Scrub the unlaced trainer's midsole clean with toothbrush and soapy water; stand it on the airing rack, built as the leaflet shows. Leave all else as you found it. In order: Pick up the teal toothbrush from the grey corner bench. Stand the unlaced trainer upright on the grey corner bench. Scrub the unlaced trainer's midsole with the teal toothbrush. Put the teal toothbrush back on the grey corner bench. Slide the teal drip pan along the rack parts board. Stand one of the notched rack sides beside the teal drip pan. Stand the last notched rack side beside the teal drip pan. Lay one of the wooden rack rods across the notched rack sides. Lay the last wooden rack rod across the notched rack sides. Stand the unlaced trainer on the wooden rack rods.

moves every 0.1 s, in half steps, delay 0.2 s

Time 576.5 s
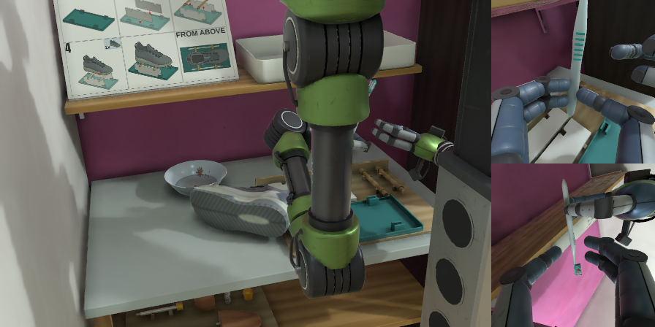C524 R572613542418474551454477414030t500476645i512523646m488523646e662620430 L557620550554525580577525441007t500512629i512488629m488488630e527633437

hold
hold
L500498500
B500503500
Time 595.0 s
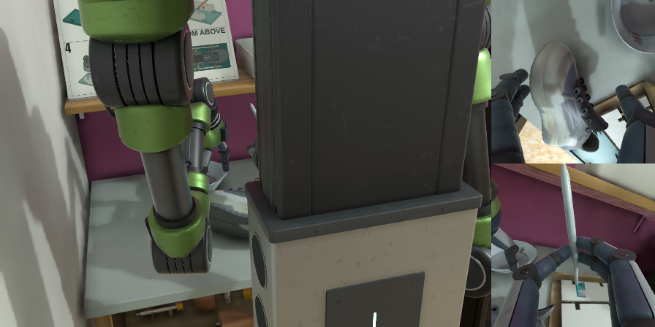C524 R504617544491502600593464509004t500490645i512511646m488511646e588630434 L470639538495600500544502590115t500567646i512435647m488435647e463629449

L489520450527492498500t500497500i500504500m500504500
L492534471518494499500t500498500i500501500m500503500
L495544489t500501500i500500499
Rm500482491 L498544502t500497500i500503500m500503500
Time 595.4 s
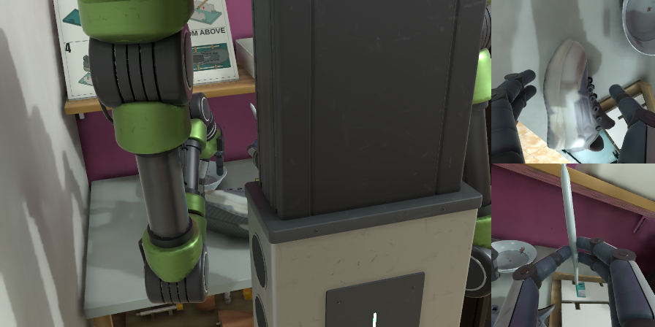C524 R504617544491502600593464509004t500490645i512511646m488511646e588630434 L469640530496599516539487591100t500559646i512443647m488442647e463633432

L497542506t500488501i500509501m500510501
L499534504t500498499i500501500m500501500
L500526502t500502499i500498500m500498500
L500516500
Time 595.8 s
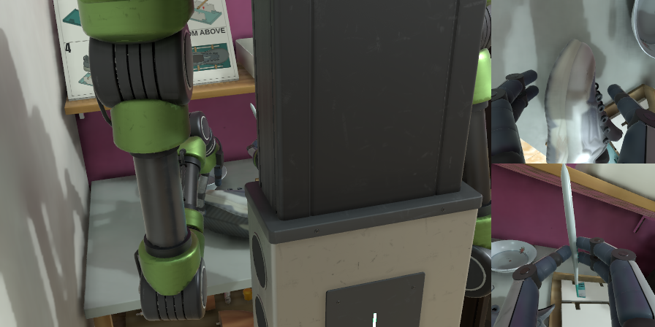C524 R504617544491502600593464509004t500490645i512511646m488511646e587630434 L468647529496598520538483591091t500555646i512446647m488447647e463633425

hold
L500502500
hold
Lm500499500
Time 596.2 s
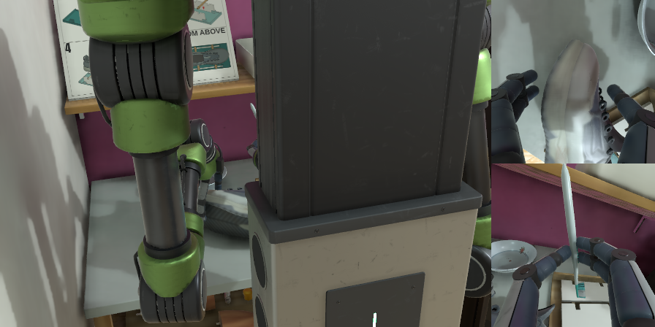C524 R504617544491502600593464509004t500490645i512511646m488511646e587630434 L468650530496598520538483591094t500556645i512445647m488445647e463633424

hold
Lt500495500i500504500m500504500
hold
Lt500495500
Lt500495500i500504500m500504500
Lt500495500i500504500m500504500
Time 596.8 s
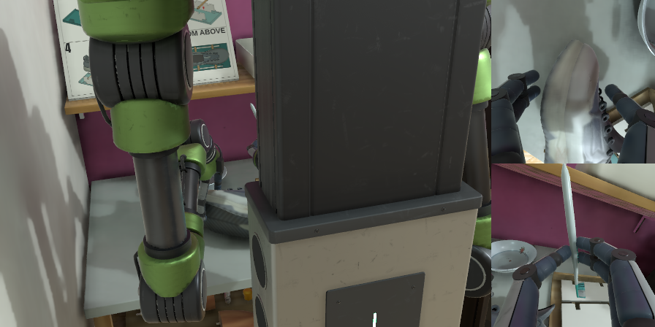C524 R504617544491502600593464509004t500490645i512511646m488511646e587630434 L468651530496598520538483591087t500552645i512448647m488448647e463633424

Lt500495500i500504500m500504500
Lt500495500i500504500m500504500
Lt500495500i500504500m500504500
Lt500495500i500504500m500504500
Lt500495500i500504500m500505500
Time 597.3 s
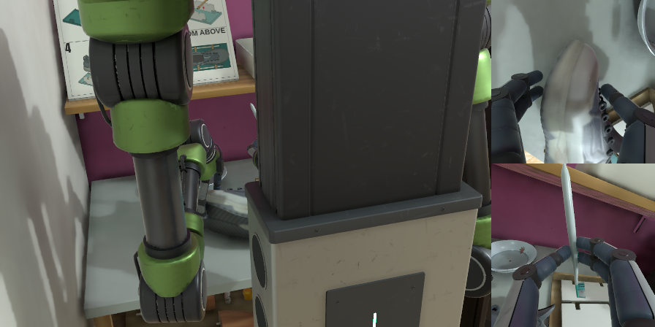C524 R504617544491502600593464509004t500490645i512511646m488511646e587630434 L468651530496598520538483591078t500547645i512452647m488452647e463633424

Lt500499500i500505500m500505500
Li500505500m500505500
Lt500501500i500505500m500505500
Li500505500m500505500
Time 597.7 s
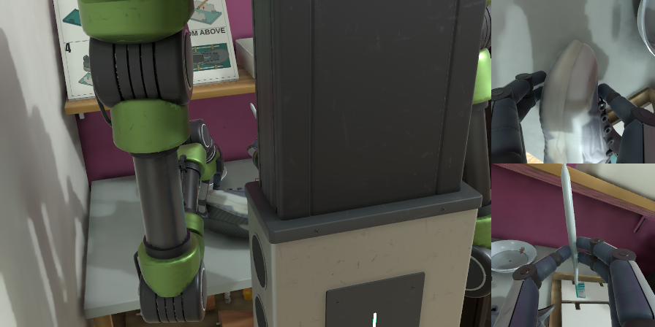C524 R504617544491502600593464509004t500490645i512511646m488511646e587630434 L468651530496598520538483591068t500542645i512457647m488458647e463633424

Li500505500m500505500
Li500505500m500501500
Li500505500
Li500505500
Li500506500
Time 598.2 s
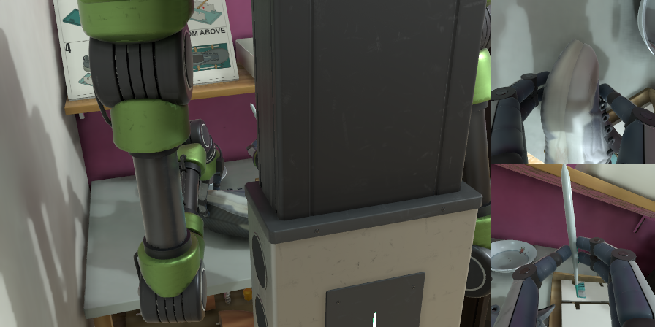C524 R504617544491502600593464509004t500490645i512511646m488511646e587630434 L468651530496598520538483591063t500543645i512464647m488462647e463633424

Lt500493499i500504499m500505499
Lt500484498i500510498m500512498
Lt500475495i500517495m500518496
Li500518495
Lt500475495i500520495m500520496
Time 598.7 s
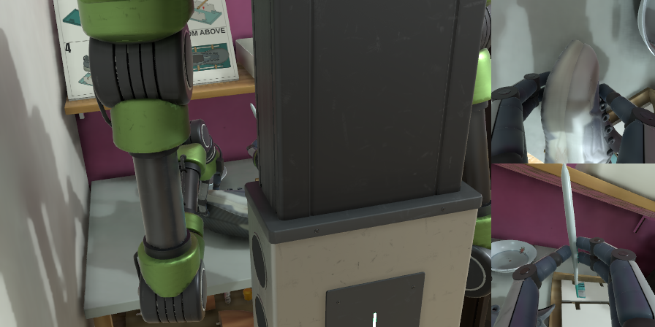C524 R504617544491502600593464509004t500490645i512511646m488511646e587630434 L468651530496598520538483591059t500541645i512467647m488464646e463633424

Lt500476495
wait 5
L502496498
hold
hold
hold
L500498498502500498500
L501496496506500499500
L499496494508500497500
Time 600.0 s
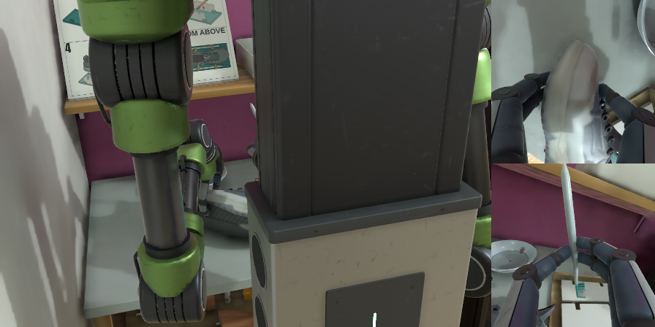C524 R504617544491502600593464509004t500490645i512511646m488511646e587630434 L468650530496598520538483591057t500540645i512468647m488464646e463633424

L497494492510500497500
L495494489515500496500
L491492489517500496500
L488492488521500495500
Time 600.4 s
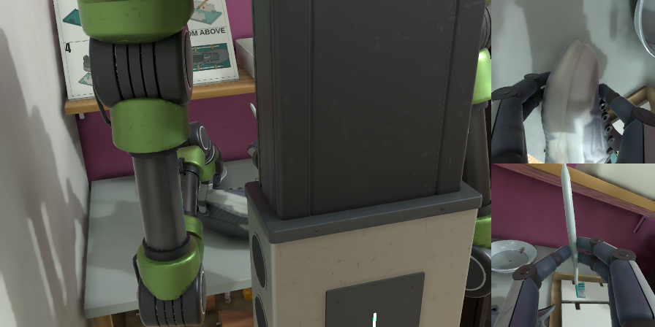C524 R504617544491502600593464509004t500490645i512511646m488511646e587630434 L468650530497597523538479590057t500540645i512468647m488464646e463633421

L484490488525502493500
L480494485527502492500
L474496486530504488500
L465500487530504486500
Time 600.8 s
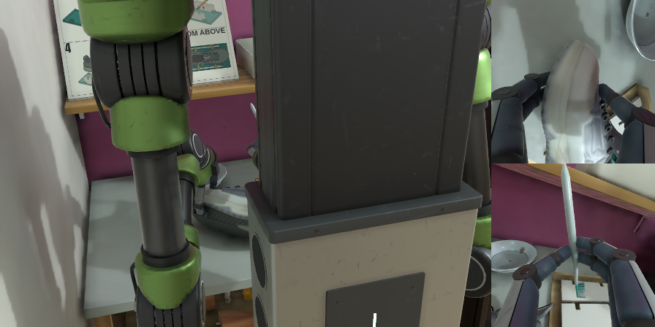C524 R504617544491502600593464509004t500490645i512511646m488511646e587630434 L466649528500594534538469587057t500540645i512468647m488464646e463632413

L459504490531504484500
L455506492531504482500
L454508494531504482500
L454508496529504482500
